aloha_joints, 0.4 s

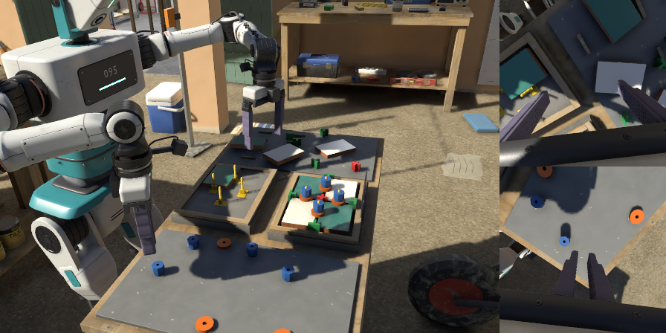R joints 93 57 -85 96 -87 98 2, 477 -322 126, 0 0 -100, 60 -80 0, 18. L joints 101 46 -98 97 99 -90 34, 474 231 112, -3 -1 -100, 28 96 -2, 123. Torso joints 368. Camera 969 -827 659, -40 78 -48, 90 44 -4
[1.769, 0.808, -1.718, 1.697, 1.734, -1.563, 0.595, 0.96, 1.626, 1.001, -1.478, 1.672, -1.526, 1.709, 0.033, 0.14, 0.368]

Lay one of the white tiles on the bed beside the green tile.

[1.713, 0.819, -1.768, 1.465, 1.691, -1.513, 0.150, 0.96, 1.628, 1.001, -1.478, 1.672, -1.525, 1.712, 0.033, 0.14, 0.366]
